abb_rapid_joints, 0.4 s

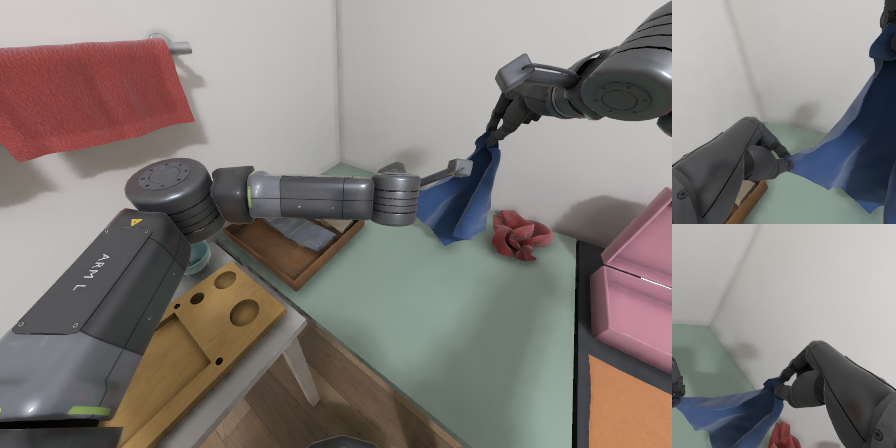R joints 115 45 -77 99 56 -70 56, 642 -179 1096, 43 8 -90, 90 3 44, 0, tips 14 40 125, 17 54 126, 7 45 62, -10 43 56, -22 42 51. L joints 107 15 -94 96 32 -77 117, 638 -46 954, 48 -33 -81, -86 -36 -36, 0, tips 14 -41 126, 16 -54 126, 7 -45 63, -10 -43 56, -22 -42 51. Torso joints 173. Base. Head 12 32. Camera 172 17 1261, 73 17 -66, 20 -98 -4
T_ROB_R: MoveAbsJ [115.5,44.7,-77.2,98.8,56.1,-70.2,55.8], vmax, fine, tool0;
T_ROB_R: g_MoveTo 0.0;
T_ROB_R: Set_thumb [14.5,40.0,124.9];
T_ROB_R: Set_index [16.7,54.1,126.3];
T_ROB_R: Set_middle [6.5,44.7,62.5];
T_ROB_R: Set_ring [-10.1,43.2,55.7];
T_ROB_R: Set_little [-21.8,41.6,50.8];
T_ROB_L: MoveAbsJ [107.3,15.2,-94.0,96.0,32.1,-77.1,117.3], vmax, fine, tool0;
T_ROB_L: g_MoveTo 0.0;
T_ROB_L: Set_thumb [14.4,-40.7,125.8];
T_ROB_L: Set_index [16.3,-54.2,126.3];
T_ROB_L: Set_middle [6.5,-44.8,62.8];
T_ROB_L: Set_ring [-10.0,-42.8,56.0];
T_ROB_L: Set_little [-21.9,-41.7,50.8];
Set_torso [173.4];
Set_base [0.0,0.0,0.0];
Set_head [11.6,31.5];

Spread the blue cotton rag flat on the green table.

T_ROB_R: MoveAbsJ [112.6,48.3,-74.9,94.2,67.3,-58.3,33.7], vmax, fine, tool0;
T_ROB_R: Set_thumb [16.4,53.2,120.4];
T_ROB_R: Set_index [18.8,40.1,121.1];
T_ROB_R: Set_middle [6.5,44.7,62.4];
T_ROB_R: Set_ring [-10.1,42.9,55.7];
T_ROB_R: Set_little [-21.2,41.1,51.2];
T_ROB_L: MoveAbsJ [110.6,19.2,-93.3,93.9,38.9,-67.0,101.8], vmax, fine, tool0;
T_ROB_L: Set_thumb [17.7,-68.2,114.8];
T_ROB_L: Set_index [21.2,-27.5,114.0];
T_ROB_L: Set_middle [6.5,-44.8,62.7];
T_ROB_L: Set_ring [-10.4,-42.4,56.0];
T_ROB_L: Set_little [-21.4,-41.5,51.0];
Set_base [0.1,0.1,0.0];
